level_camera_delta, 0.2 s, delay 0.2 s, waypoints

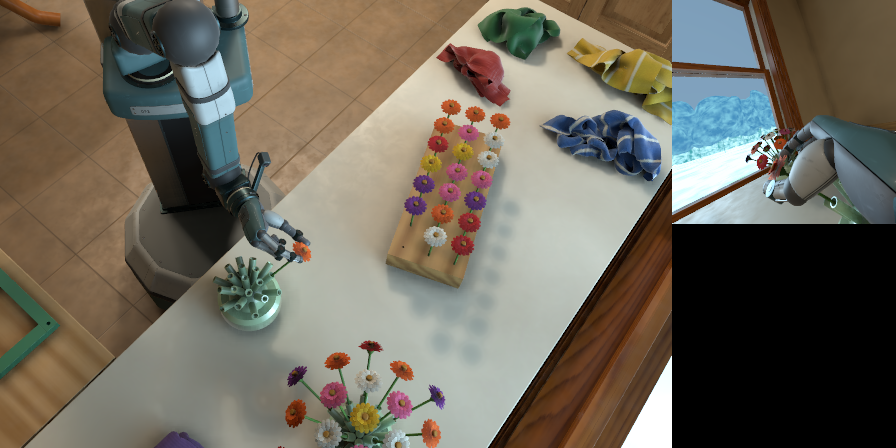R -42 1008 524, 87 31 -38, -22 -45 -87, 23, tips 15 19 124, 16 71 126, 7 44 67. Base. Camera 1177, 2 87 50, 100 -3 0

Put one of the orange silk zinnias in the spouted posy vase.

R499501499500500500501t500499500i500501500m500500500
